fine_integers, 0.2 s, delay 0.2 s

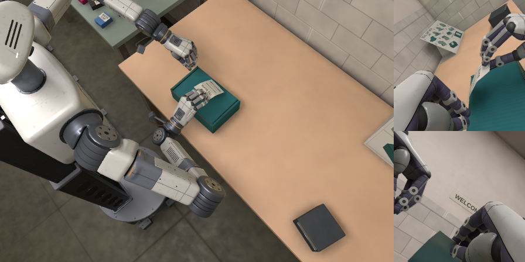R 461 -165 963, 96 5 -26, 26 2 97, 0, tips 15 43 124, 19 54 125, 4 53 124, -12 48 120, -28 52 110. L 505 -47 974, 11 -29 -95, -34 89 -31, 0, tips 14 -40 124, 21 -50 126, 4 -50 125, -13 -51 122, -27 -53 109. Camera 140 -618 1933, 20 33 -92, 75 -66 -7
46097,-16519,96299,13666,14437,11078,0,1485,4342,12387,1949,5420,12490,375,5264,12428,-1188,4843,12014,-2773,5174,10954,50532,-4697,97448,-5559,29941,-4796,0,1425,-4025,12445,2134,-5024,12564,405,-5009,12510,-1269,-5109,12188,-2750,-5315,10930

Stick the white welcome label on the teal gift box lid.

46097,-16516,95995,13670,14467,11059,0,1703,5842,11788,1954,4188,11981,481,4486,12007,-1192,4860,12051,-2779,5240,10952,50550,-4662,97435,-5565,29943,-4803,2,1510,-4362,12351,2102,-4782,12508,408,-4958,12493,-1267,-5105,12189,-2756,-5308,10931
